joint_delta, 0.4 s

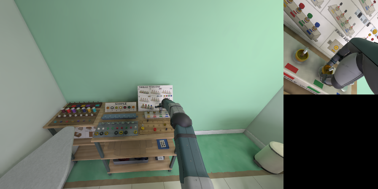R joints -2 63 53 27 0, 828 41 65, 0 0 -100, 100 3 0, 11, tips 15 28 124, 15 64 125, 7 45 63. Torso joints 610. Camera 30 180 764, 85 7 -52, 8 -100 0

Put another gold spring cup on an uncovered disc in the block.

R500506499494500489t500507498i501492498m500500500
